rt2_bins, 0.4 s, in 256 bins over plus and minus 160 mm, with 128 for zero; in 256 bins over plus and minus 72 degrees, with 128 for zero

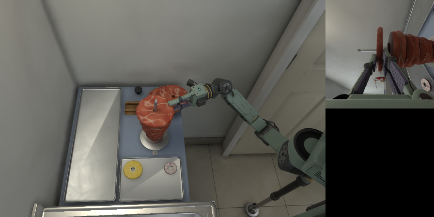R 714 108 228, 38 92 4, 1 3 -100, 15. Base. Camera 389 591 1089, 33 -43 -84, -75 -66 4

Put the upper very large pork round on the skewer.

0 128 128 122 127 129 128 191 128 128 128
